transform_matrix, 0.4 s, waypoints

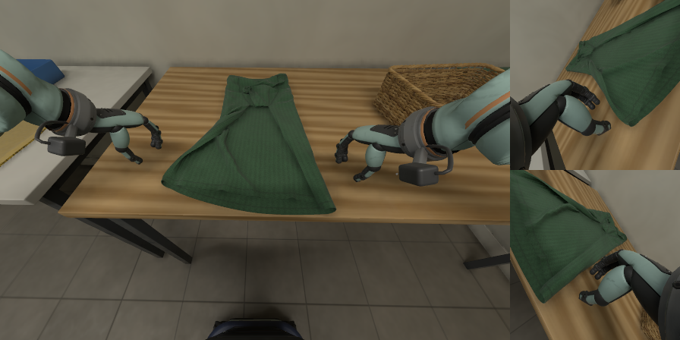R 492 -184 101, -1 1 -100, 94 33 -1, 35, tips 13 15 104, 18 63 106, 3 63 105. L 535 225 100, 0 1 -100, -90 43 1, 35, tips 13 -16 105, 17 -63 105, 3 -63 105. Base. Head 0 30. Camera 282 0 359, 62 0 -79, 0 -100 0
right matrix: -0.333 0.943 -0.009 0.492 0.943 0.333 0.006 -0.184 0.009 -0.007 -1.000 0.101; gripper: 0.035; thumb: 0.013 0.015 0.104; index: 0.018 0.063 0.106; middle: 0.003 0.063 0.105
left matrix: -0.434 -0.901 -0.004 0.535 -0.901 0.434 0.007 0.225 -0.004 0.007 -1.000 0.100; gripper: 0.035; thumb: 0.013 -0.016 0.105; index: 0.017 -0.063 0.105; middle: 0.003 -0.063 0.105
base: 0.000 0.000 0.000
head: -0.001 0.523

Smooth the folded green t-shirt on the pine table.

right matrix: -0.333 0.943 -0.002 0.487 0.943 0.333 0.006 -0.184 0.006 0.000 -1.000 0.103; thumb: 0.013 0.015 0.105; index: 0.018 0.063 0.105
left matrix: -0.434 -0.901 0.003 0.530 -0.901 0.434 0.007 0.225 -0.007 0.001 -1.000 0.103
base: -0.039 0.000 0.000
head: -0.001 0.525
